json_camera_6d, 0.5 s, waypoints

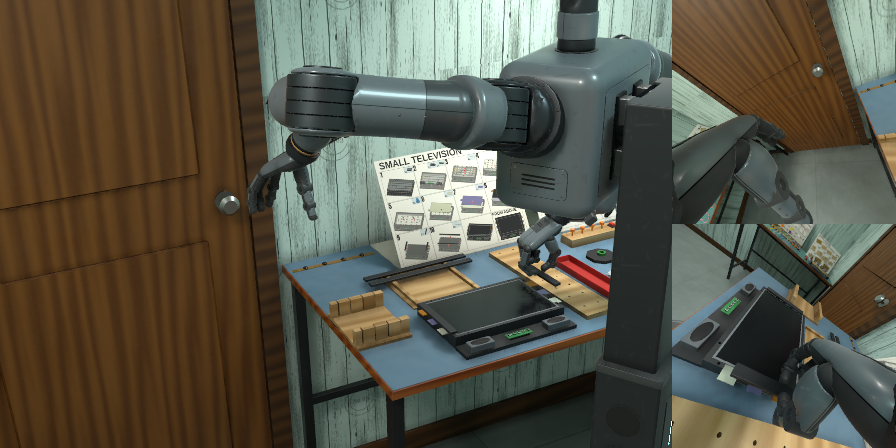R 488 118 1966, 12 90 42, -97 19 -12, 4, tips 17 31 108, 25 58 109, 6 44 68, -13 41 61. L -93 -31 1576, 5 92 38, 81 19 -56, 96, tips 17 13 122, 29 -106 123, 6 -107 125, -18 -107 121. Base. Camera 968, -5 -92 -39
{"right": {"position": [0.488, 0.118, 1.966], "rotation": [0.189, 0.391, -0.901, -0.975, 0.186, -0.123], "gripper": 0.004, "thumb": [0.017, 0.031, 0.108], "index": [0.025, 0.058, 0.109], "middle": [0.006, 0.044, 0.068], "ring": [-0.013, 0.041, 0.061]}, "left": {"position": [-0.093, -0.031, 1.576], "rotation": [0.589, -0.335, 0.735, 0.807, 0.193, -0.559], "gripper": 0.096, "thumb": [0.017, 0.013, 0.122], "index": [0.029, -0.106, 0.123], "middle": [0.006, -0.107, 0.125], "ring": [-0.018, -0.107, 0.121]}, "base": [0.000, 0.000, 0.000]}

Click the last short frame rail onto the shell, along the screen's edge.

{"right": {"position": [0.486, 0.143, 1.942], "rotation": [0.190, 0.388, -0.902, -0.975, 0.184, -0.126], "gripper": 0.000, "thumb": [0.020, 0.048, 0.100], "index": [0.024, 0.043, 0.100], "middle": [0.006, 0.044, 0.069], "ring": [-0.013, 0.041, 0.060]}, "left": {"position": [-0.094, -0.031, 1.577], "rotation": [0.588, -0.343, 0.733, 0.807, 0.191, -0.558], "gripper": 0.096, "thumb": [0.017, 0.013, 0.122], "index": [0.029, -0.106, 0.123], "middle": [0.006, -0.107, 0.125], "ring": [-0.018, -0.107, 0.121]}, "base": [0.000, 0.000, 0.000]}
